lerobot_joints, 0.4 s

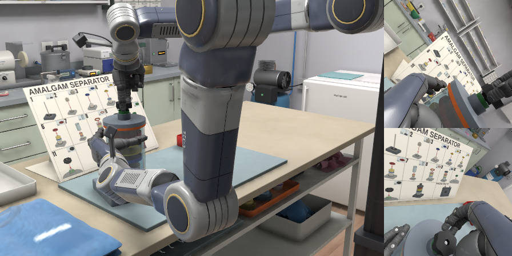R joints 1 83 -86 62 45 -98 100, 606 -32 260, 0 0 -100, 74 -68 0, 38, tips 15 19 124, 24 73 125, 6 72 126, -10 43 56, -22 42 51. L joints -15 14 3 59 132 -30 -42, 600 -14 179, 34 -93 11, -94 -34 0, 96, tips 15 18 120, 21 -110 122, 4 -112 122, -12 -113 118, -28 -110 98. Torso joints 735. Base. Camera -280 663 515, 65 -70 -28, -73 -68 0
{"right_j1.pos": 1.5, "right_j2.pos": 82.6, "right_j3.pos": -85.9, "right_j4.pos": 62.0, "right_j5.pos": 45.0, "right_j6.pos": -97.6, "right_j7.pos": 100.2, "right_grip.pos": 40, "right_thumb_x.pos": 15.4, "right_thumb_y.pos": 19.1, "right_thumb_z.pos": 124.4, "right_index_x.pos": 23.8, "right_index_y.pos": 72.7, "right_index_z.pos": 125.4, "right_middle_x.pos": 6.2, "right_middle_y.pos": 72.3, "right_middle_z.pos": 125.6, "right_ring_x.pos": -10.0, "right_ring_y.pos": 43.3, "right_ring_z.pos": 56.0, "right_little_x.pos": -21.9, "right_little_y.pos": 41.9, "right_little_z.pos": 50.6, "left_j1.pos": -14.5, "left_j2.pos": 14.3, "left_j3.pos": 3.5, "left_j4.pos": 59.5, "left_j5.pos": 132.5, "left_j6.pos": -29.9, "left_j7.pos": -41.8, "left_grip.pos": 100, "left_thumb_x.pos": 14.8, "left_thumb_y.pos": 18.3, "left_thumb_z.pos": 119.9, "left_index_x.pos": 20.9, "left_index_y.pos": -110.1, "left_index_z.pos": 122.4, "left_middle_x.pos": 3.6, "left_middle_y.pos": -112.4, "left_middle_z.pos": 121.8, "left_ring_x.pos": -12.4, "left_ring_y.pos": -112.9, "left_ring_z.pos": 118.3, "left_little_x.pos": -28.3, "left_little_y.pos": -109.6, "left_little_z.pos": 98.0, "t1.pos": 734.6, "forward.pos": 0.0, "left.pos": 0.0, "turn_left.pos": 0.0}

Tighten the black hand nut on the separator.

{"right_j1.pos": 20.1, "right_j2.pos": 81.6, "right_j3.pos": -87.4, "right_j4.pos": 78.7, "right_j5.pos": 51.5, "right_j6.pos": -68.0, "right_j7.pos": 55.7, "right_grip.pos": 51, "right_thumb_x.pos": 15.4, "right_thumb_y.pos": 14.1, "right_thumb_z.pos": 124.4, "right_index_x.pos": 23.8, "right_index_y.pos": 77.7, "right_index_z.pos": 125.4, "right_middle_x.pos": 6.1, "right_middle_y.pos": 78.3, "right_middle_z.pos": 125.6, "right_ring_x.pos": -10.0, "right_ring_y.pos": 41.1, "right_ring_z.pos": 63.3, "right_little_x.pos": -21.0, "right_little_y.pos": 38.8, "right_little_z.pos": 54.8, "left_j1.pos": -14.6, "left_j2.pos": 14.3, "left_j3.pos": 3.5, "left_j4.pos": 59.3, "left_j5.pos": 132.6, "left_j6.pos": -30.1, "left_j7.pos": -42.0, "left_grip.pos": 100, "left_thumb_x.pos": 14.9, "left_thumb_y.pos": 18.1, "left_thumb_z.pos": 119.1, "left_index_x.pos": 21.0, "left_index_y.pos": -114.6, "left_index_z.pos": 120.1, "left_middle_x.pos": 3.6, "left_middle_y.pos": -112.4, "left_middle_z.pos": 121.7, "left_ring_x.pos": -13.3, "left_ring_y.pos": -113.0, "left_ring_z.pos": 118.5, "left_little_x.pos": -28.3, "left_little_y.pos": -110.1, "left_little_z.pos": 98.0, "t1.pos": 735.4, "forward.pos": 0.0, "left.pos": -0.1, "turn_left.pos": 0.0}
